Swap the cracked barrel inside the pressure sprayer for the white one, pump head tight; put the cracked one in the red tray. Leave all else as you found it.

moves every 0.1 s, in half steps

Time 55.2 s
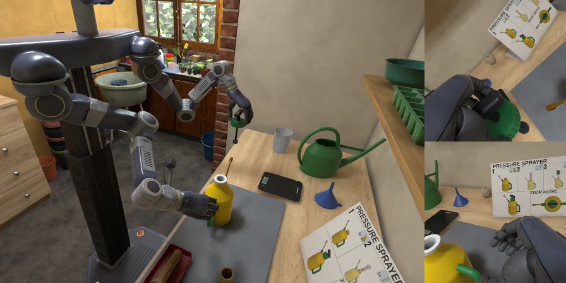C531 R503650396527568569594496467045t515516624i521576626m504577625r487577622l472579609e442600441 L536611482499600500416500554056t515487624i521416626m504417625r487424621l472422609e474618526

R488588482553510484500 L459510384500482500500
R495600496550508485500 L457510383500482500500
R499594502548508486500 L458508386500478500500e529498449
R498582504541508487500 L461510389499476502500e534492447
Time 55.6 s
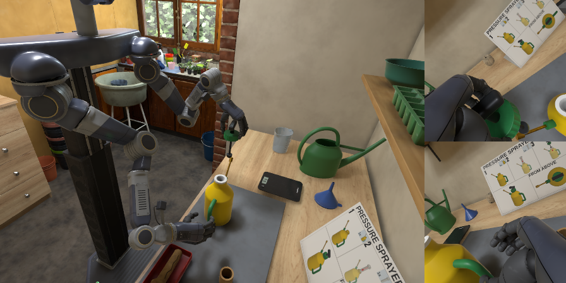C531 R503669396538533586592499460045t515516624i521576626m504577625r487577622l472579609e444610423 L527614457499600500408499540056t515487624i521416626m504417625r487424621l472422609e478620514

R498562504528506490500 L463510399500470500500
R498540504518504495500 L465512410500462500500
R497520503510502498500 L470512428498460499500
R497506503 L476510446498460499500e536472459
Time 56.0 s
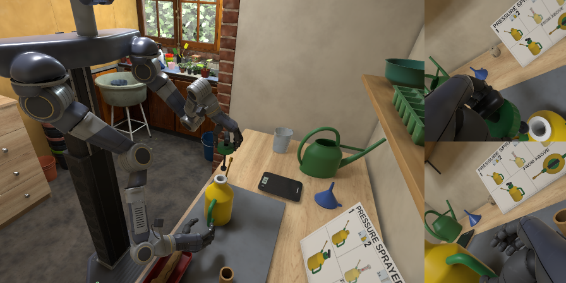C531 R502676396541520589591500458045t515516624i521576626m504577625r487577622l472579609e442616413 L520617438499600500401499513056t515487624i521416626m504417625r487424621l472422609e484618500

L481502459497468501500e568432499
L490502478497476501500e583402530
L496506498500484500500e557422529
L498504505
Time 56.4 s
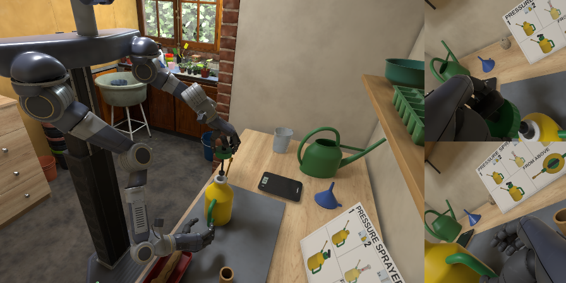C531 R503677397541521589591500458045t515516624i521576626m504577625r487577622l472579609e441616413 L519618434500600500400500497056t515487624i521416626m504417625r487424621l472422609e498602503

hold
L496498500499500502500
hold
L497502501
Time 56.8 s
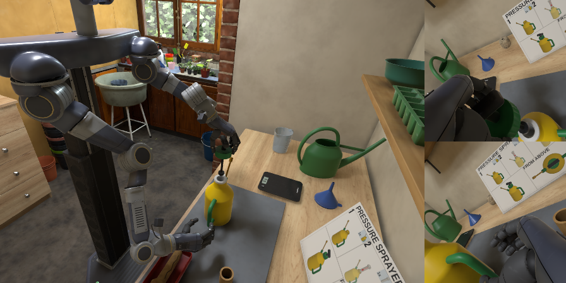C531 R502676397541521589591500458045t515516624i521576626m504577625r487577622l472579609e441616414 L519618434499600499400499496056t515487624i521416626m504417625r487424621l472422609e498602503

L497508503502500501500
L497516503
L497526503
R500500504 L497538503e487516514
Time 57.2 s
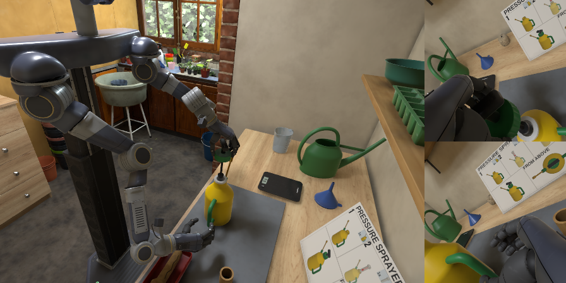C531 R503677397541521589591500458045t515516624i521576626m504577625r487577622l472579609e441616413 L518623435499600500400499496056t515487624i521416626m504417625r487424621l472422609e497604504

R502502510 L497548501e484518517
R506502520 L498558499e479524517
R510504528 L497566501499500502500e475528517
R514506537 L497568501e473526517
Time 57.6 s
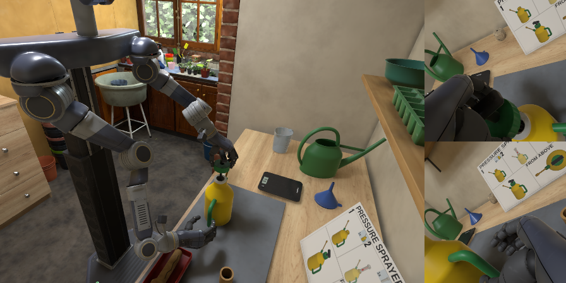C531 R505678402541521589591500458045t515516624i521576626m504577625r487577622l472579609e441615416 L518637435498600500400498496056t515487624i521416626m504417625r487424621l472422609e492609508

R515508540t500502500i500497500m500498500r500497500l500499500 L497566501t503464491i500524496m500513497e474524515
R515508540t500510500i500489500m500490500r500489500l500490500 L497556501e480520511
R513506536t500512500i500488500m500488500r500487500l500488500 L498540499e486514507
R510504528t500511500i500493500m500490500r500494499l500490500 L498528499e489508504
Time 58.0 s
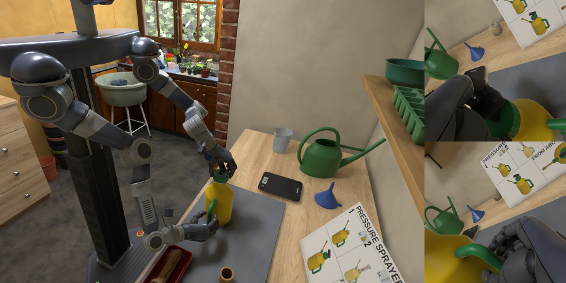C531 R509679410541521589591500458025t515526624i521566626m504567625r487566622l472569609e441615419 L519648435498600500400498496056t515488624i522417625m504417625r487424621l472422609e487614511

R507502518t500504500i500496500r500496499l500495500 L497520501e492506503
R503502508t500499500m500499500 L496522500e495506502
R501500503t500506498i499495498m500498499 L496526500t503462490i499523496m500512498
Rt500502500i500500499m500499500 Lt504460489i499524496
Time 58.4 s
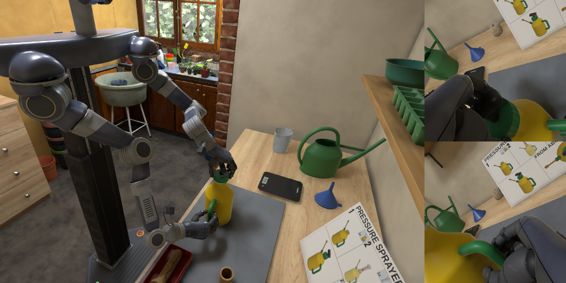C531 R509680412541521589591500458017t515531624i521561625m504564625r487564621l472566609e441614420 L519648435499600499400499496055t514487624i522417625m504417625r487424621l472422609e487614511

Ri500501500 Lt504459489i499525496m500513498
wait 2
Lm501513498
hold
R503500499
R504500500
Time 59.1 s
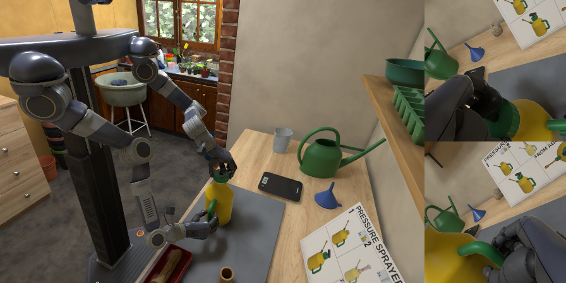C531 R509680412541521589591500458018t515530624i521564625m504563625r487564621l472566609e441614420 L519648435499600499400499496055t514487624i522417625m504417625r487424621l472422609e487614511

hold
R502500501
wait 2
L496524500502524501500
L496526500502552501500
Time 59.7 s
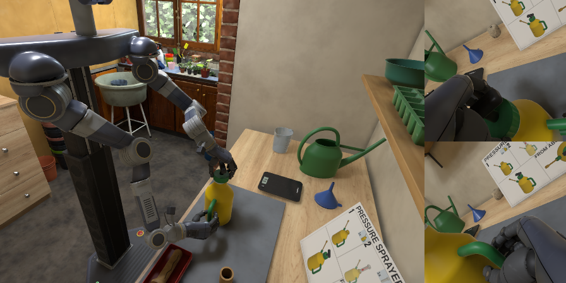C531 R510680412541521589591500458018t515530624i521564625m504563625r487564621l472566609e441614420 L519648435499600499400499503055t515487624i522417625m504417625r487424621l472422609e487614513

L496526500504582502500e496472579
L495526502504604502500e505450589
L492526503502606501500e508438582
L492526503501602503500
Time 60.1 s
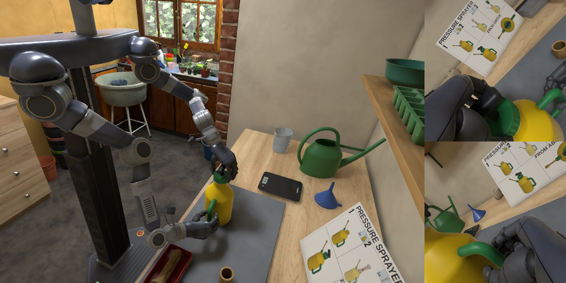C531 R510680412541521589591500458018t515530624i521564625m504563625r487564621l472566609e441614420 L519649435500600501425500566055t518487624i521416625m503417625r487424621l472422609e489603530

L494526504503592503500
L496526505502582501500
L499510502500576500500
L497508503502576501500t502462490i499524497m500512498
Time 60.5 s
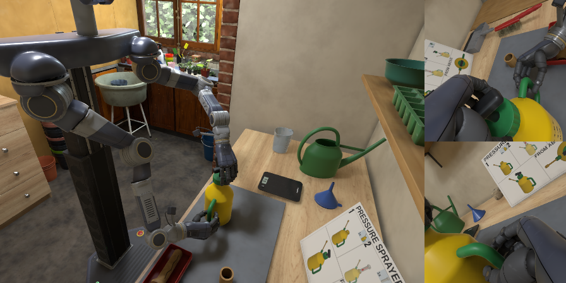C531 R510680412541521589591500458018t515530624i521564625m504563625r487564621l472566609e441614420 L519651435500600501480499598055t517487624i522416625m504417625r487424621l472422609e495589534

L496508500502578501500t502464491i498523497
L496508500502580501500
L497508501502590501500t502465491
L496508500503606499500i500523497m501511498
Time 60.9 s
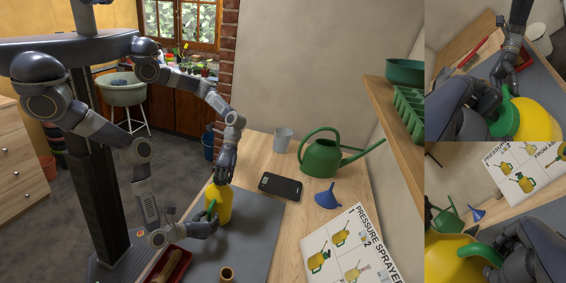C531 R510680412541521589591500458018t515530624i521564625m504563625r487564621l472566609e441614420 L519651435501600501540499591055t517487624i520416625m503417625r487424621l472422609e499590526

L496508500503614499500e544482395
L496508500503616499500e540474384
L496508500503616499500e530472378
L495508502503616499500t502466492i500522497e519472377
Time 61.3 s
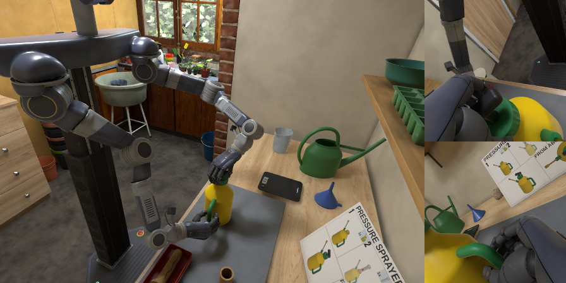C531 R510680412541521589591500458018t515530624i521564625m504563625r487564621l472566609e441614420 L519651435501600499596499529055t517487624i521416625m503417625r487424621l472422609e507585503

L495508502503602499500t501483498i500511500m501505500e506476396
L495508502503578499500t500501500i500499500m500499500e499486423
L495506502503550499500t500501500i500498500m500498500r500498500l500498500e497492453
L495502502501524498500t500502500i500497500m500497500r500496500l500496500
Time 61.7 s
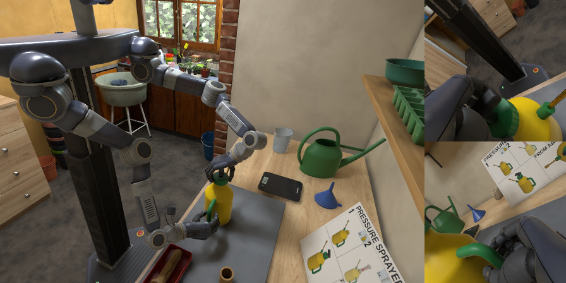C531 R510680412541521589591500458018t515530624i521564625m504563625r487564621l472566609e441614420 L519652435501600499596499471059t518490624i521415625m503416625r487423621l472422609e507581487

L496478500501486498500t499502500i500496500m500496500r500495500l500495500
L496446500500442500500t499510499i500492500m500492500r500488500l500489499
L496430500498408499500t498518499i500485500m501485500r500481500l500483496e506490590
L497428501498392499500t498514500i500490500m501489500r500485500e498490610
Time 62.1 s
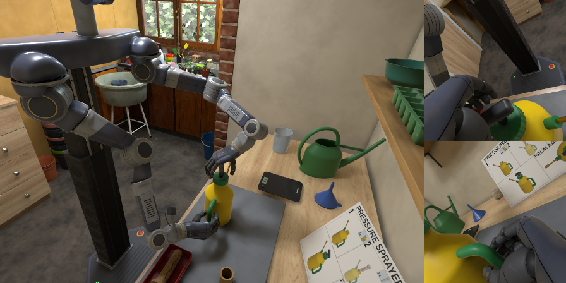C531 R510680412541521589591500458018t515530624i521564625m504563625r487564621l472566609e441614420 L519643435502600500600498508079t517500624i521404626m503406625r487410622l472408608e509579499

L497448501499386502500t498506500i500497500m501495500r500491500e483506613
L497476501497384501500t499499500i500502500e472518610
L496494498497386501500m500501500e464518602
L496498498497390501500t500499500e463506589
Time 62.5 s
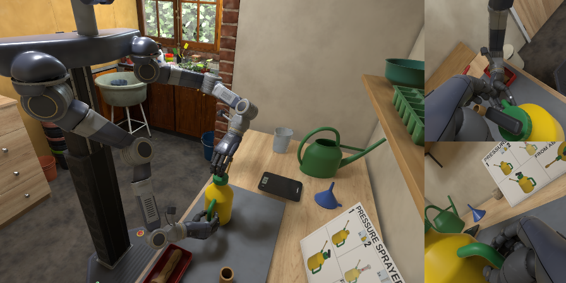C531 R510680412541521589591500458018t515530624i521564625m504563625r487564621l472566609e441614420 L519636435502600501558498582089t515505624i521402626m504401625r487401622l472402605e503581523

L496498498497400501500
L496498498498412499500e478484549
L495498498498420499500
L495500498500422500500e481528518
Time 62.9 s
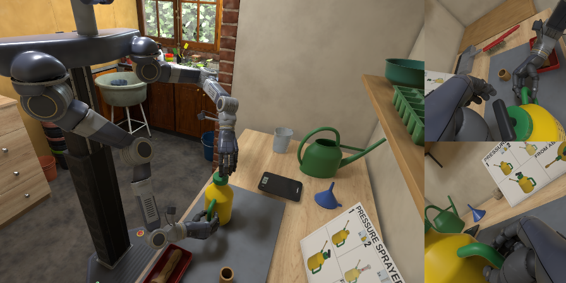C531 R510680412541521589591500458018t515530624i521564625m504563625r487564621l472566609e441614420 L519636435501600501491499600088t515505624i521402626m504402625r487401622l472402605e498578535

L495500498499420502500e468588499
L499498497498418499500t500498500m500501500l500501500e462612477
L500514500500410500500t500489500i500508500m500510500r500509500l500508503
L498540499502400501500t500487500i500511500m500512500r500511500l500508503
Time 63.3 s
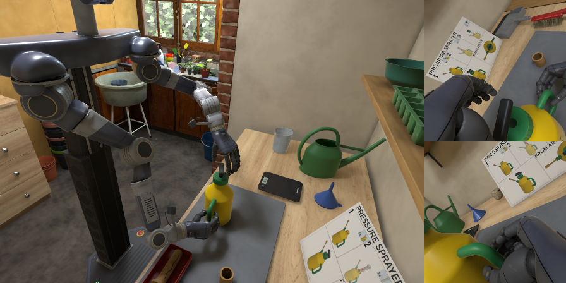C531 R510680412541521589591500458018t515530624i521564625m504563625r487564621l472566609e441614420 L518637435499600500434499575082t515501624i521404626m504404625r487403622l472404606e491598532

L498558499502398501500t500487500i500510499m500512500r500511500l500509503
L496568498500404500500t500495500i500510500m500505500r500511500l500509501
L496560500503428499500t500495500i500505500m500505500r500505500
L495532502503464499500t499500500i500501500m500501500r500505500
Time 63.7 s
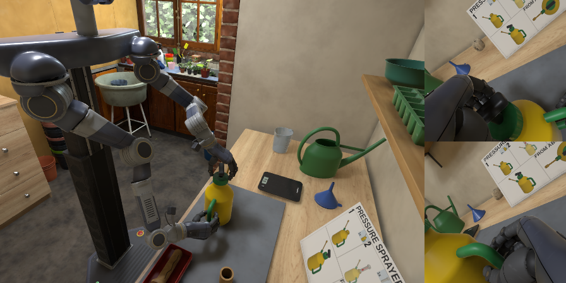C531 R510680412541521589591500458018t515530624i521564625m504563625r487564621l472566609e441614420 L519649435499600499401499516060t515491624i521416625m504416625r487417622l472417609e487612517

Lt500490500i500503500m500502500r500503500l500502500
Lt501490500i500505500
Lt501489500i499506500m500503500r500502500l500502500
L497502501502518501500t501488499i499508500m500504500
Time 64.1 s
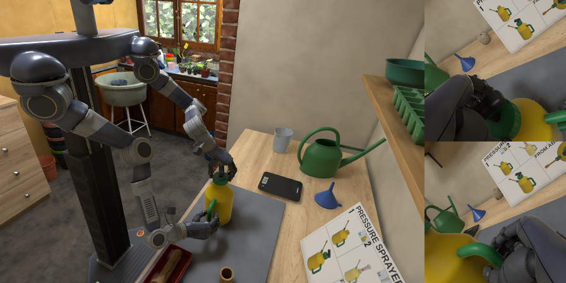C531 R510680412541521589591500458018t515530624i521564625m504563625r487564621l472566609e441614420 L518650435500600500401500512058t515489625i522415625m504416625r487420622l472419609e486613516

L498502499502552501500t501487499i499509500r500501500e505474548
L497502501502584501500t500486498m501505499r500501500l500501500
L497504503500602500500t499485498i500510499e513436580
L495504502500604500500t499484498i500511499
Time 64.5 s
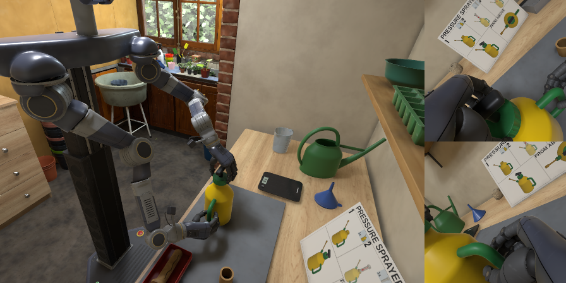C531 R510680412541521589591500458018t515530624i521564625m504563625r487564621l472566609e441614420 L518651435500600501422499563057t516488624i521415625m504416625r487421622l472420609e488604530

L496502500499590502500t499483498i500512499m500506499
L496502500499578502500t499483498m500507499
L496502500500574500500t500482497i499513499
L497502501500572500500t500480497i499514499m501508499
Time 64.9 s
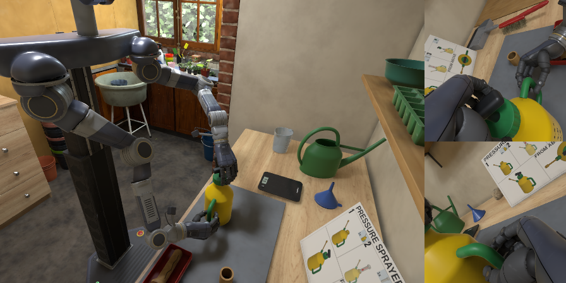C531 R510680412541521589591500458018t515530624i521564625m504563625r487564621l472566609e441614420 L518651435501600501475499597057t516488624i521415625m503416625r487421622l472420609e495588535

L497502501499572502500t500479497
L496502500499576502500t500478497i500515499
L496502500500586500500i500516499m501509499
L496502500502596501500
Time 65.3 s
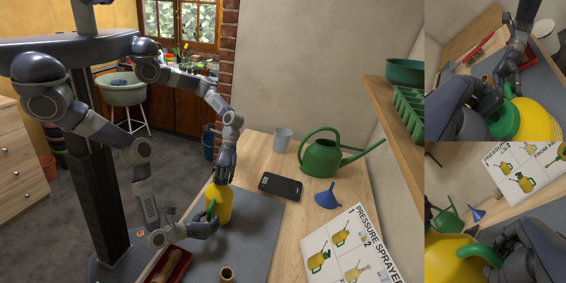C531 R510680412541521589591500458018t515530624i521564625m504563625r487564621l472566609e441614420 L519651435501600500533499595056t515487624i521415625m504416625r487421622l472420609e498588528

L496502500502606501500t500479497i500515499m501508499e540490408
L497502501500614500500t500480497
L497504501500616500500i499514499e535474380
L495504502502618501500t501482497i499513499m500507499
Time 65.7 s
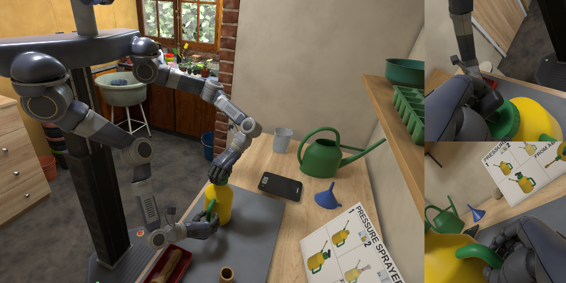C531 R510680412541521589591500458018t515530624i521564625m504563625r487564621l472566609e441614420 L519651435501600499592499539057t515487624i521415625m504416625r487421622l472420609e506585507

L495502502503612499500t500491500i500506500m500504500
L497502501503598499500t501500500i501500500m501500500e504474401
L497500503502570501500t500501500i501498500m501498500r500498500l500498500
L497498503502534501500t500502500i500496500m500497500r500496500l500496500
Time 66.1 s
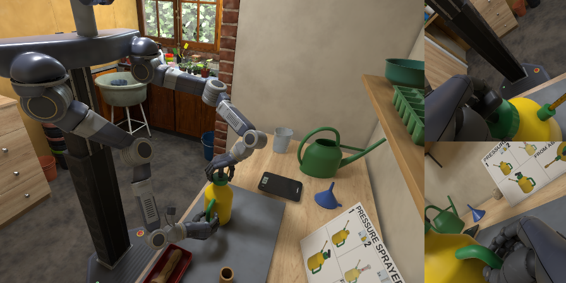C531 R510680412541521589591500458019t515530624i521564625m504563625r487564621l472566609e441614420 L519651435500600499595499470060t516490624i522415625m504415625r487421622l472420609e508580487

L497478501500486500500t499503500i500495500m500496500r500495500l500495500
L496448500500438500500t499510500i500492500m500492500r500487500l500488498
L497430501500408500500t500515500i500489500m500487500r500484500l500485496e505490589
L497430501500392500500t500512500i500492500m500491500r500487499e498486608
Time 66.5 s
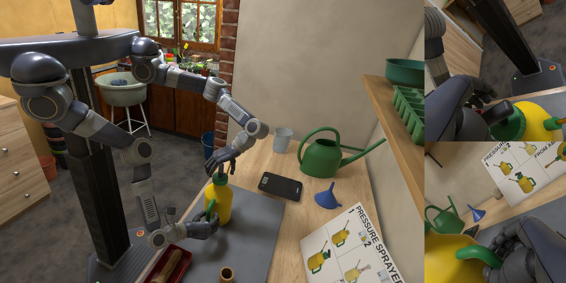C531 R510680412541521589591500458019t515530624i521564625m504563625r487564621l472566609e441614420 L519642435501600500600499507079t515499625i522405625m504406625r487408622l472407607e509578499

L497450501500386500500e485502614
L497478501500384500500t500501500e473514612
L496494498497386501500e466514603
L496500498497390501500t500499500l500501501
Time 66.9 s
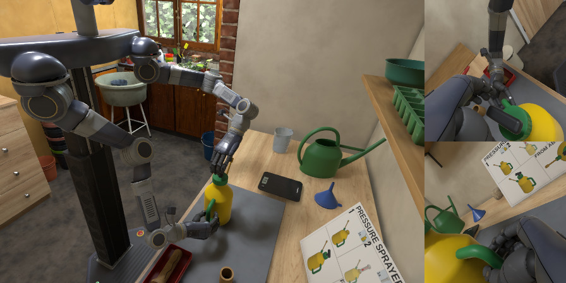C531 R510680412541521589591500458019t515530624i521564625m504563625r487564621l472566609e441614420 L519635436501600501558499581089t515505624i522401625m504402625r487401621l472401605e504579523

L496500498498400499500
L495500498498414499500l501500500e479480548
L495500496498424499500l500499500
L496500498500428500500e490496518
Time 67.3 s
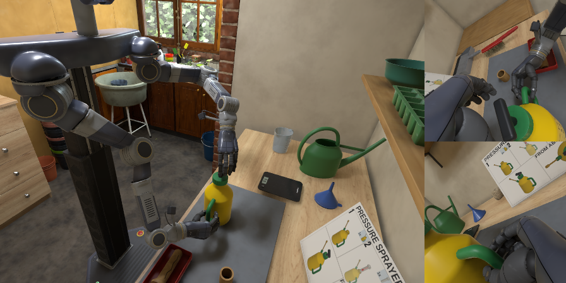C531 R510680412541521589591500458019t515530624i521564625m504563625r487564621l472566609e441614420 L519636435501600501494499600088t515505624i522401625m504402625r487401621l472401605e499576535

L495500498499428502500e482548507
L495498498500426500500e474592491
L498504499500422500500t500495500i499506500m500505500r500506500l500505502e471608472
L500526500500412500500t500488500i499512500m500512500r500513500l500511503
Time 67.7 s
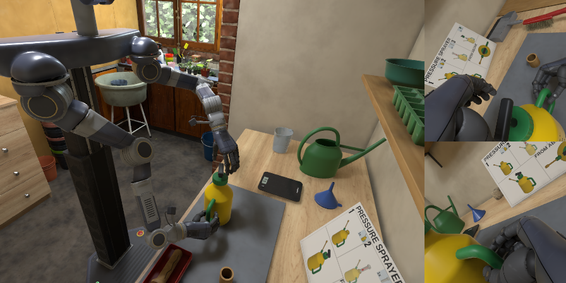C531 R510680412541521589591500458019t515530624i521564625m504563625r487564621l472566609e441614420 L518636435499600500441499581085t515503625i521403625m504403625r487403621l472404607e493592534

L498548499501402498500t500489500i500512500m500512500r500513500l500512503
L497562497503402499500t500489500i500512500m500512500r500511500l500504500
L497570497502410501500t500497500i500502500m500501500r500504500l499500499
L497550501503442499500t501485499i500507500m500504500r500503500l499499498
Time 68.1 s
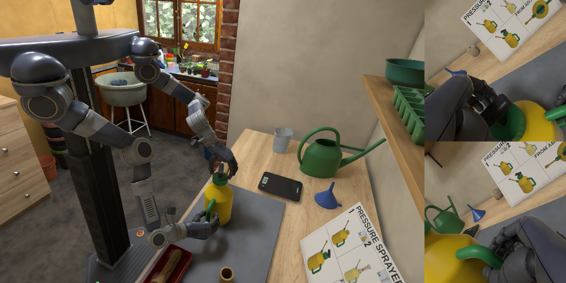C531 R510680412541521589591500458019t515530624i521564625m504563625r487564621l472566609e441614420 L519648435499600499402499522060t515492625i521417625m504416625r487417621l473418611e489609519

L495522502503478499500t501498500i500502500m500501500r500503500l499497498
L497506503t501483498i500511499m500506499r500504500l500502498
Lt503468494i499520497m500509498
L499504502502502501500t503461491i499523497m500510498
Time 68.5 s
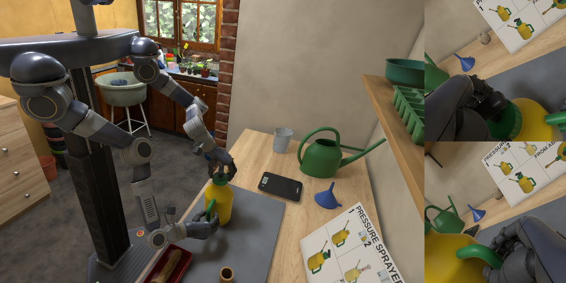C531 R510680412541521589591500458019t515530624i521564625m504563625r487564621l472566609e441614420 L518651435499600500401500512056t515489624i521417625m504418625r487421621l473419609e488611517

L500504500502530501500t503466493i499520497m500508499e503482528
L498504499502568501500t502469494m501510499r500504500l500503500
L497504501502592501500t502474496i500518498m501509499e508446578
L495504502502602501500t501479497i500515499m501507499
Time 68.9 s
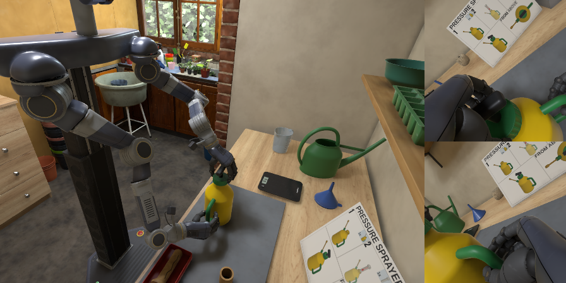C531 R510680412541521589591500458019t515530625i521564625m504563625r487564621l472566609e441614420 L519651435500600501415499552056t515488624i521417625m504418625r487424621l473422609e489604527

L495504502500596500500t501485498i500512499m500505499e524418554
L496504500499582502500t501488499i499510499
L496504500499572502500t500490500i499509500m500504500
L496504500500570500500t500489499i500511499
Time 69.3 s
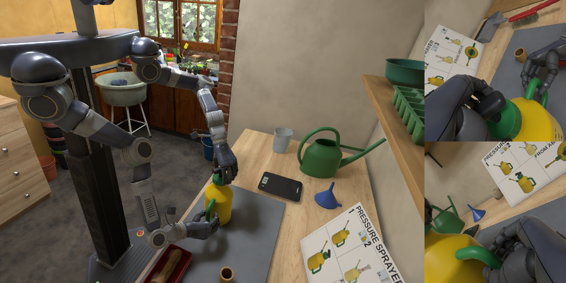C531 R510680412541521589591500458019t515529625i521564625m504563625r487564621l472566609e441614420 L519651435500600501463499593057t515489624i521416625m503418625r487425621l473422609e495587535

L497504503500568500500t500485499i500512500m501505500
L497504501502568501500t501481498i500515499m501506499
L497504501502568501500
L497504501500582500500m501507499e507540453
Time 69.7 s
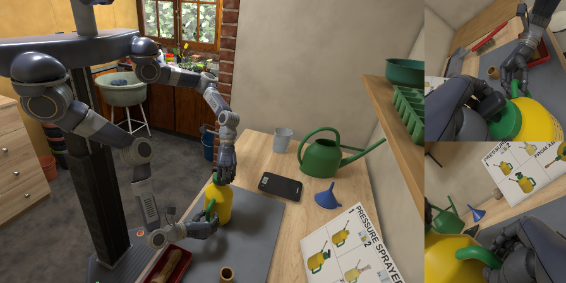C531 R510680412541521589591500458019t515529625i521564625m504563625r487564621l472566609e441614420 L519651435501600501513499599056t515489624i521416625m504418625r487425621l473422609e498585531

Rt500502499 L497504503500600500500t500481498
L495504502502612501500
L496504500502618501500
L496504500502618501500e537474376
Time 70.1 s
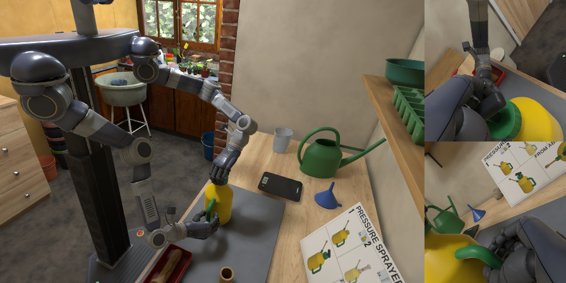C531 R510680412541521589591500458018t515530624i521564625m504563625r487564621l472566609e441614420 L519651435501600500581499559056t514489624i521416625m504418625r487425621l473422609e504588513

L496504500502618501500t501483498i499514499m500506499e529460375
L497504501502612501500t501492500i500506500m500503500
Rt499501500 L497504501500600500500t501500500i500499500m500499500e504472401
L497502501500570500500t500501500i500498500m500498500r500498500l500498500
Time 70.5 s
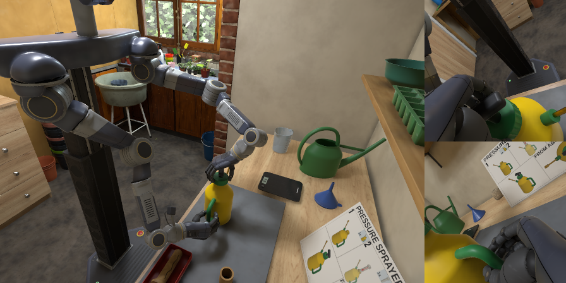C531 R510680412541521589591500458018t515530624i521564625m504563625r487564621l472566609e441614420 L518651435501600499598499480058t515490625i521416625m503418625r487425621l473422609e508580490

L497500501500532500500t500502500i500497500m500497500r500496500l500496500
L497478501500486500500t499503500i500497500m501496500r500495500l500495500
Rt500501500 L497446501500440500500t499509500i500492500m501492500r500486500l500488499
L497430501500408500500t500514500i500488500m500487500r500480500l500485497e506486590
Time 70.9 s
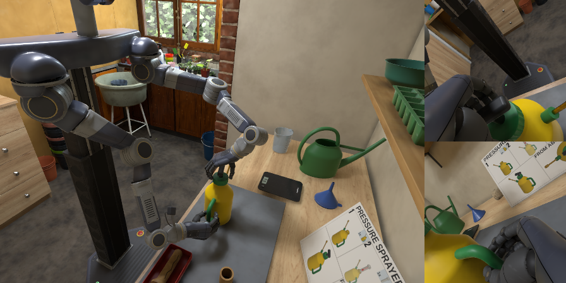C531 R510680412541521589591500458019t515530624i521564625m504563625r487564621l472566609e441614420 L519646435501600500599499488068t514494625i521411626m504412625r487418621l473415609e509578493

L497432503500392500500t500511500i500491500e498490608
L497450501499386502500e484502615
L496478500497384501500m500498500l500497499e473514612
Rt500499500 L496496498498386499500t501499500e466514603
